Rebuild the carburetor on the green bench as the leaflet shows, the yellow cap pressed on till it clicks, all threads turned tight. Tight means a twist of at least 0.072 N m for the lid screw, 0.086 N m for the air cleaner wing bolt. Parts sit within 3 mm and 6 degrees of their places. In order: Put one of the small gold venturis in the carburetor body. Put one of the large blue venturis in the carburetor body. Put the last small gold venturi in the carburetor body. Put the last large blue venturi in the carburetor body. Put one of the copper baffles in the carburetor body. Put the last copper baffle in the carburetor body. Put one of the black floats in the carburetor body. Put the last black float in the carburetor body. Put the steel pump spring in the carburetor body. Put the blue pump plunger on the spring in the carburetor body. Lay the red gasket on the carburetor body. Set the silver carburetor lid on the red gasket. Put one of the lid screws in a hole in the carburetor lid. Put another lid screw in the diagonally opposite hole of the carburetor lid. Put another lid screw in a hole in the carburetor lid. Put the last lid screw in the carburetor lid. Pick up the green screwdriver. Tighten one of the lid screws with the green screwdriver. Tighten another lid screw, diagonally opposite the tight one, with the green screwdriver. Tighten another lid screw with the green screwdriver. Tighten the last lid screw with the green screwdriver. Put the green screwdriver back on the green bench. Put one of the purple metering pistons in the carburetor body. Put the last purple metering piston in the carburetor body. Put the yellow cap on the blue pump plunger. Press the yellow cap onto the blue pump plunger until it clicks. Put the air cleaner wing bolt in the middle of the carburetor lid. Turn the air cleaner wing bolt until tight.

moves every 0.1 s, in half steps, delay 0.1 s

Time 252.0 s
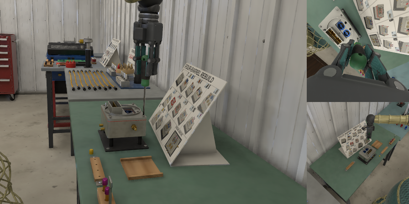C515 R496537490500600500568500427031e411470406

R497502502498606501500e490464518
R498502504498608501500
R499502503500608500500e490466522
R499502503500606500500
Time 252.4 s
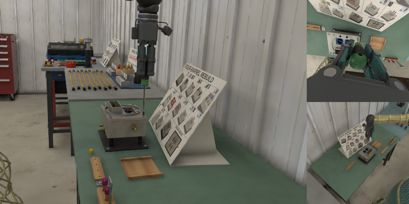C515 R495537490500600500494500400031e408462410

R500502504498606501500e489464528
R500502504498610501500
R500502504498612501500e488460533
R502502503498612501500
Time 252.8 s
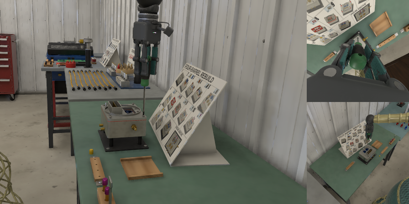C515 R496537491500600500423500437031e405453417

R501502502500612500500e487462539
R503502501497612499500e486462542
R503502501497612499500
R503502501498590501500e487466543
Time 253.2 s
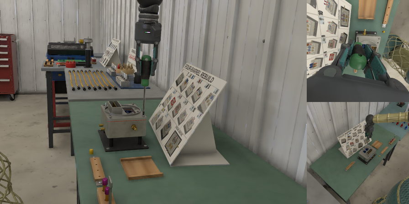C515 R496537491500600500401500515031e402444427

R500502500498548501500
R500502500
hold
hold
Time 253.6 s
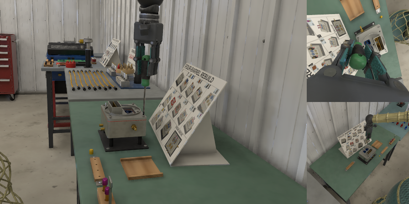C515 R496537491500600500411500546031e401441429

R499498503500492500500
R499494503500480500500
R498494501500442500500e511524472
R497496499501406502500
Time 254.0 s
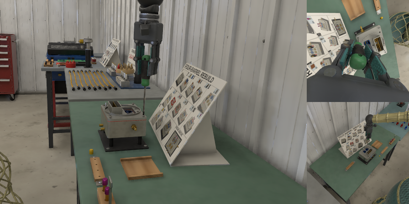C515 R496537491500600500406500535031e402443427

R496500498501388502500e519544451
R497500499501386502500e517546452
R497500499500388500500e517544459
R497500499500390500500
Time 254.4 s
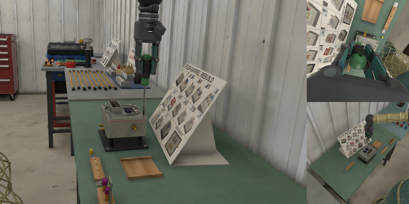C515 R496537491500600500411500455031e405453417

R496500498501392502500e514542465
R498500497501392502500
R501500497501392502500e513542471
R501500497501392502500
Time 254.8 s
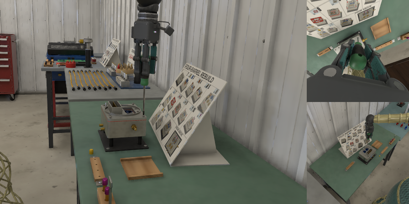C515 R495537490500600500473500404031e408462410

R501500497500392500500e512540478
R501500497500394500500
R502500499501396502500e512540481
R503498501503396501500
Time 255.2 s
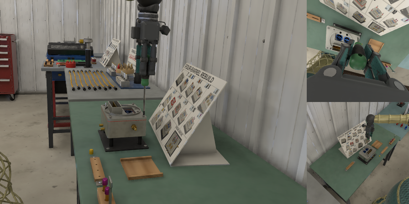C515 R495537489500600500550500414031e411470406

R502502499500396500500e510534486
R503500501500396500500
R503500501500396500500e511532491
R503500501502396499500
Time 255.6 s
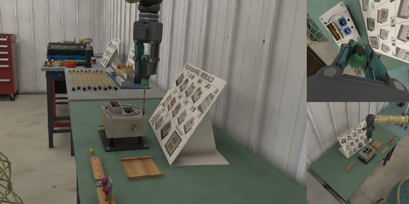C515 R496537489500600500597500475031e413477404

R503500501503396501500e509530492
R503500501500396500500e510532494
R502500503500396500500
R500500504500396500500e507524496
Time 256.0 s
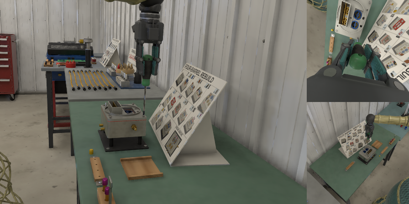C515 R497537489500600500586500550031e415483403

R500498504500396500500e510528496
R501502502500420500500
R501506502501462502500
R498506501500514500500
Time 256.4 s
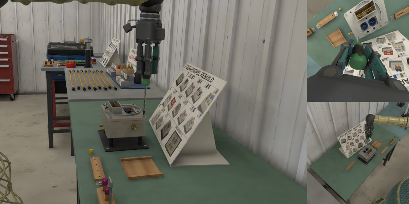C515 R497537490500600500538500592031e417487402

R498504501500564500500e494490499
R499504498500594500500
R499504498500604500500e491480501
R499504498500604500500
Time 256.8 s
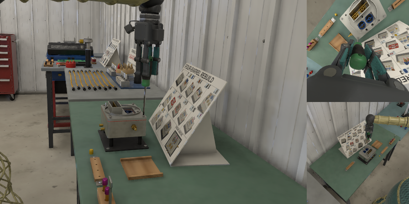C515 R497537489500600500578500563031e415483403

R497504499499604498500e492478503
R497504499499604498500
R498504501500602500500e492474505
R498504501500602500500e493476507
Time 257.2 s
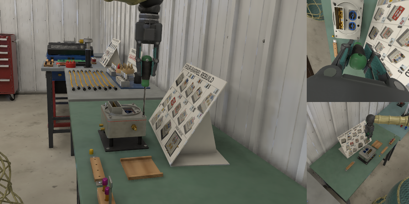C515 R496537489500600500600500491031e413477404

R497504502500604500500
R497504502499604498500e490468511
R498504504498604501500
R499504503498604501500e492470517
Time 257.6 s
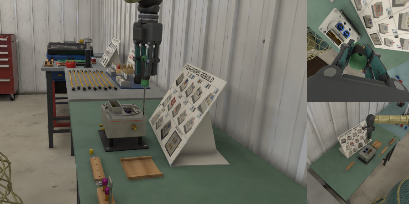C515 R496537490501600500564500423031e411470406

R498504504498606501500
R498504504498606501500e491466520
R500504504498608501500
R502502503500608500500e490464525
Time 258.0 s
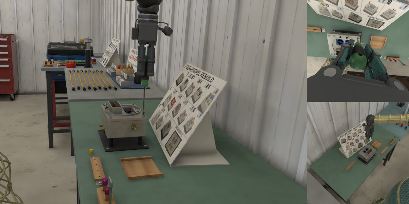C515 R495537490500600500490500401031e409462410

R501502502499608498500e489466524
R501502502499608498500
R501502502497610499500e486458535
R500502504497612499500
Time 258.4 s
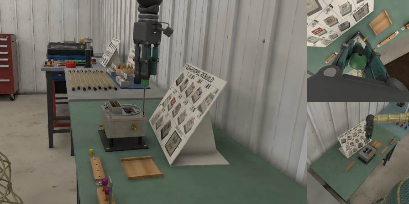C515 R496537490500600501420500440031e406454416

R502502503497612499500e485458540
R501502502500612500500
R501502502500612500500e485458545
R501502502498602501500
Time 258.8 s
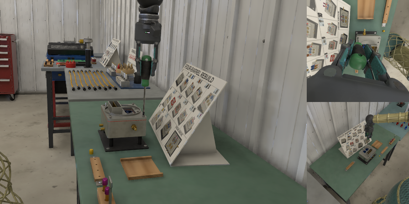C515 R496537491500600501402500520031e402444425

R501502502498562501500e493480530
hold
hold
hold
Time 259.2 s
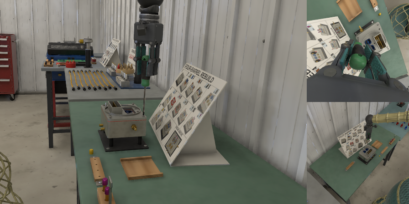C515 R496537491500600500416500555031e401442429

R499498503498494501500
R500496504498480501500
R499494503500442500500e509522473
R497496499503406501500
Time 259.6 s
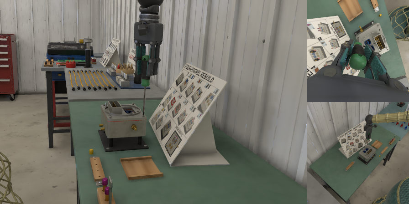C515 R496537492500600499410500544031e402443427

R495500496501390502500e518544449
R497500499501386502500
R497500502501388502500e517544459
R497498499501390502500
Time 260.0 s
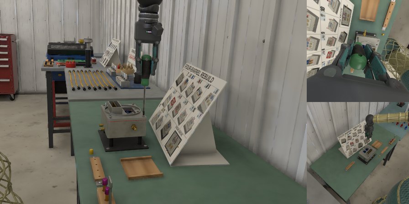C515 R496537491500600500407500464031e405453417

R498500497501390502500e514542465
R498500497503392501500e513544464
R498500497502392499500e511542469
R498500497500390500500e512540474
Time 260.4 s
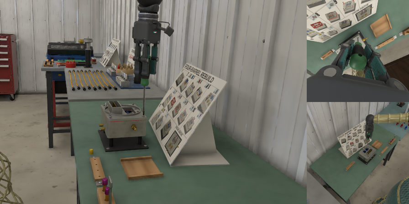C515 R495537490500600500462500407031e408462410

R499500498500392500500
R502500499500394500500e512536481
R502500499500396500500
R501500497501396502500e512536485
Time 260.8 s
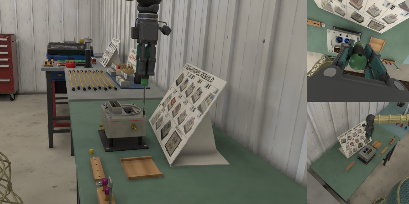C515 R495537490500600500541500409031e411469406

R502500499501396502500e512540485
R503500501500396500500
R504500500500396500500e509530492
R503500501500396500500
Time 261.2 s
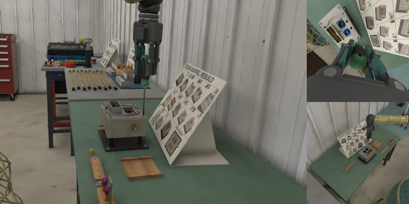C515 R496537489500600500593500464031e413477404

R503500501500396500500e509532492
R503498501503396501500
R503500501501396502500e508526495
R502500503500398500500e510528496
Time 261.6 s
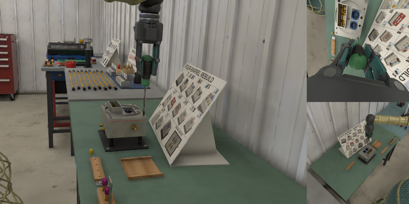C515 R497537489500600500591500541031e415483402

R500500504500396500500
R501502502500420500500e505518497
R501504502500462500500
R498506501500514500500
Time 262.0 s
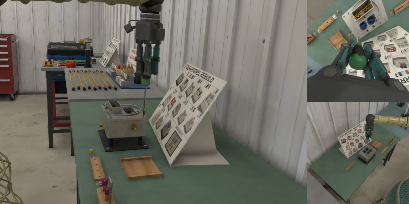C515 R497537490500600500548500588031e416487402

R498504501500564500500e494490499
R497504499500592500500
R499504498500602500500e494480501
R499504498500604500500
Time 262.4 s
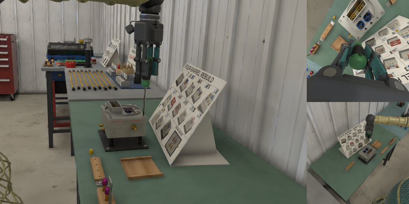C515 R497538489500600500584500555031e415483402

R497504499499604498500e490474504
R496504500499604498500e493480504
R497504502499602498500
R498504501500602500500e492470510
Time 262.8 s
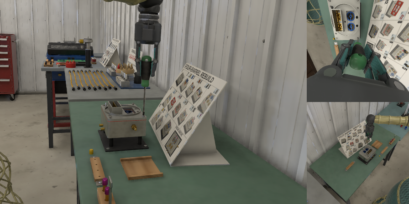C515 R496538489500600500598500480031e413477403

R497504502498604501500
R498504504498604501500e491470513
R498504504498606501500
R499504503500606500500e491468515
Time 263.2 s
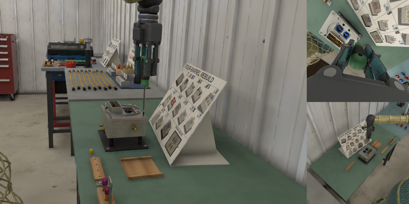C515 R496538490500600500556500417031e411470406

R499504503500608500500e492470517
R500504504498608501500e492468521
R500504504497606499500
R500504504497606499500e490462525
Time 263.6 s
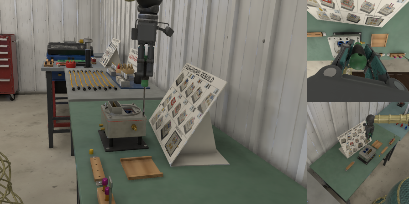C515 R496538490500600500478500402031e408462411

R500504504499608498500
R501504502500608500500e486462527
R503504501500610500500e487464529
R501502502497612499500e487460536
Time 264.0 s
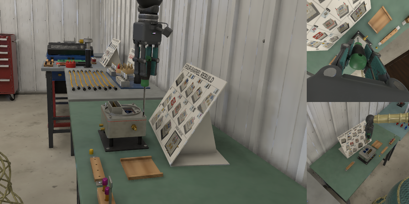C515 R496538491500600501414500448031e406454416

R501502502497612499500
R501502502497612499500e485456547
R503502501498614501500
R502502499498598501500e488466545
